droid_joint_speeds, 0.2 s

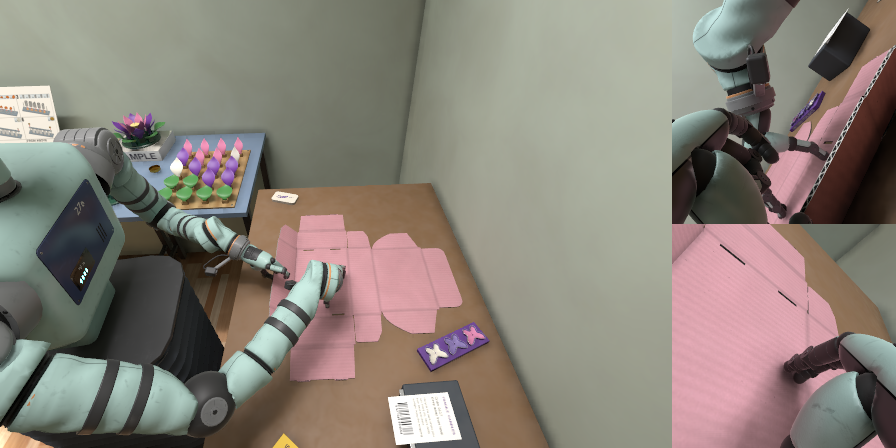R joints 51 13 -41 71 67 -69 3, 530 41 13, 3 2 -100, 49 87 3, 81, tips 12 -9 102, 18 89 104, 4 90 105. L joints 4 25 -36 128 9 -56 32, 396 65 61, 50 -15 -85, -70 52 -50, 29, tips 12 -12 90, 13 -69 91, 5 -37 62. Torso joints 273. Base. Camera 455 -463 725, 12 72 -68, 98 -18 -1

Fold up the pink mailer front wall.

[-0.01, 0.00, 0.00, 0.02, -0.01, -0.01, 0.02, 0.12, 0.000, 0.000, 0.000, 0.000, 0.000, 0.000, 0.000, 0.000, -0.007, 0.10, -0.02, 0.04, 0.00, 0.11, -0.10, 0.01, 0.67, 0.000, 0.000, 0.000, 0.000, 0.000, 0.000, 0.000, 0.000, 0.000, 0.000, 0.000, 0.000, 0.00]
